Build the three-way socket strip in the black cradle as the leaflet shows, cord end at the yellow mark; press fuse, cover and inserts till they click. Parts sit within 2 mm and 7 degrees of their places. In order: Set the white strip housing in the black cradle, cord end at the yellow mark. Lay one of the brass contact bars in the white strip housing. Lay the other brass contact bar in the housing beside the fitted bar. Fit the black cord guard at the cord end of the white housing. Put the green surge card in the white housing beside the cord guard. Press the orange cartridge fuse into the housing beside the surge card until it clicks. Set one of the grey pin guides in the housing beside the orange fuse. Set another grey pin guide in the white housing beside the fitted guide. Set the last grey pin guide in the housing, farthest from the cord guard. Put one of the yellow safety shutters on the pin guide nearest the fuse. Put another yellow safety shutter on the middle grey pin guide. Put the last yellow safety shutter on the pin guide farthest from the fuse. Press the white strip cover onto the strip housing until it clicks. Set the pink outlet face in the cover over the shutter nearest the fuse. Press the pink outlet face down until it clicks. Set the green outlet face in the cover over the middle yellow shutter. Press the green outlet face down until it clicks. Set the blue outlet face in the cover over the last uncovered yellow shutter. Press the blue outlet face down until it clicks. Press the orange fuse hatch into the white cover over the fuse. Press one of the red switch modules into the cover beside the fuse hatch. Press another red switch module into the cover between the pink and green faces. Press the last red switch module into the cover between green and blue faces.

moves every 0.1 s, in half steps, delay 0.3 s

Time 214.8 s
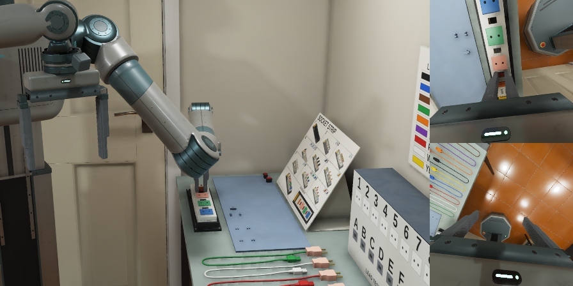C517 R431593524500600500413500450128e348535516 L489687725501600500401501488017e488627641

hold
hold
L498500500
hold
hold
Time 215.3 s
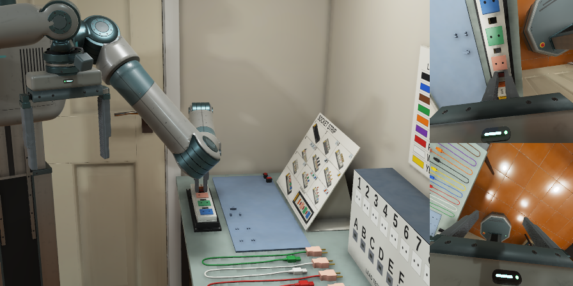C517 R432593524500600500413500450128e348536516 L489687725500600500401500488017e488627641

L498500500500500500510
L498500500500500500508
hold
hold
L498490500
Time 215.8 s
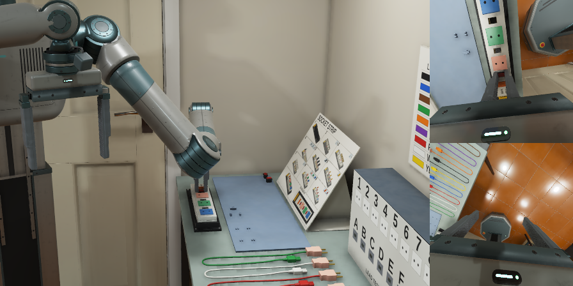C517 R432593524500600500413500450128e348535516 L489687725500600500401500488027e488627641

L496474501
L509466510
L531468528
L559480550500498500500
L580488569500496500500
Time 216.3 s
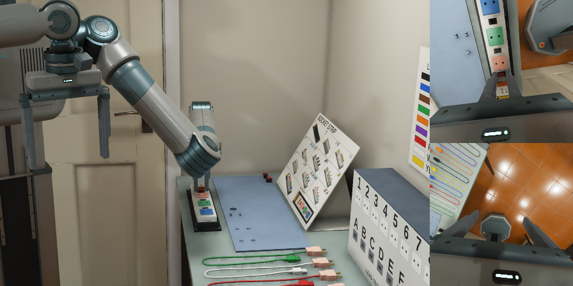C517 R432593524500600500413500450128e348535516 L489685724500600500401500488025e489627641

L594494583500494500500
L601496587500494500500
L603496587500492498500
L603496587500492498500
L603496587500492498500
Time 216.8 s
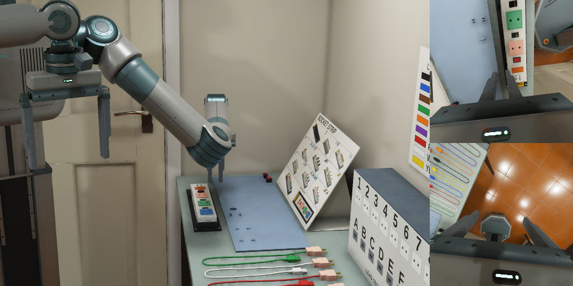C517 R432593524500600500413500450128e348535516 L503682736500600500401500486025e496623651

L603496589501492498500
L603498589501492498500
L603498589501492498500
L600500585501494498500
L597502582501494498500
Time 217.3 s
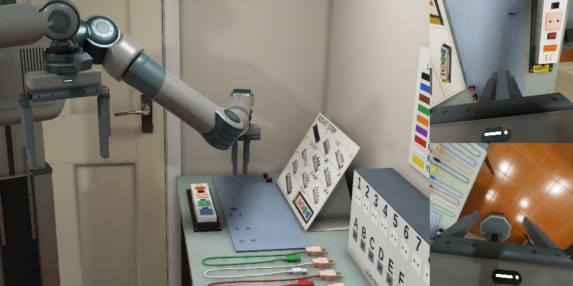C517 R432593524500600500413500450128e348535516 L523682752499600499402499481025e505616671

L585510572
L569518558501496498500
L547518540
L525512521
hold
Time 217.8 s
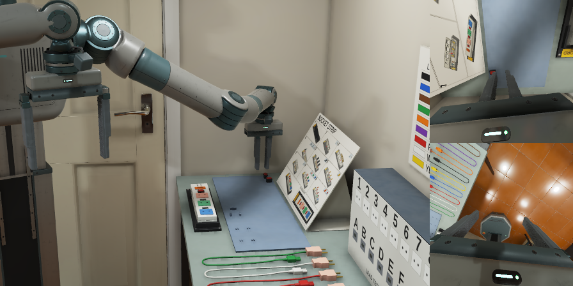C517 R432593524500600500413500450128e347536516 L545683771499600500403499476025e509608693

hold
L498498500500500498500
hold
hold
L499508496500502500500
